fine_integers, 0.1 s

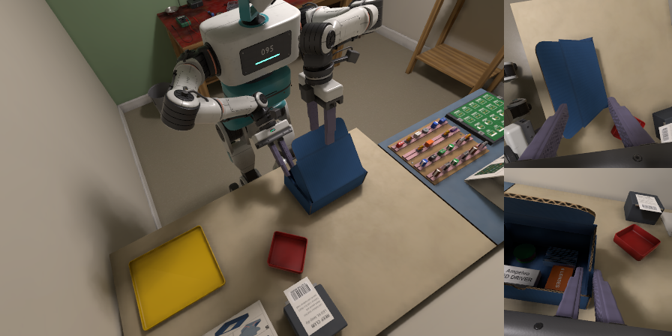R 457 -116 101, 78 0 -62, 0 -100 0, 17. L 498 -39 280, 19 4 -98, 97 -12 19, 68. Base. Camera 868 -418 824, -55 22 -80, 50 86 -10
45696,-11554,10079,-28285,-9,-13629,1748,49807,-3891,27985,22651,20104,2611,6773,0,0,0

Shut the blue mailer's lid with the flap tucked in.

46183,-11910,9585,-28246,-96,-13729,432,50483,-7287,27991,21360,21268,1953,6772,-15,-3,-2
